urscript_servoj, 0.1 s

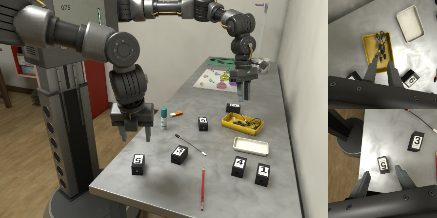R joints 95 22 -111 83 -62 25 26, 544 -138 132, -21 27 -94, 79 61 0, 60. L joints 93 36 -108 67 -63 7 103, 669 351 132, 20 -10 -97, -35 -94 2, 24. Torso joints 766. Base. Camera 997 -559 512, -58 70 -43, 77 64 0
servoj([1.6627, 0.3820, -1.9443, 1.4459, -1.0884, 0.4440, 0.4568]) # right
rq_move(117) # right
servoj([1.6312, 0.6240, -1.8907, 1.1755, -1.0999, 0.1236, 1.8055]) # left
rq_move(199) # left
set_torso([0.766])
set_base([0.000, 0.000, 0.0000])

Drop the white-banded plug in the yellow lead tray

servoj([1.6562, 0.3818, -1.9463, 1.4437, -1.0839, 0.4402, 0.4543]) # right
servoj([1.5467, 0.4105, -2.0001, 0.7802, -1.1233, 0.2842, 1.7287]) # left
set_torso([0.770])
set_base([0.000, 0.000, 0.0003])
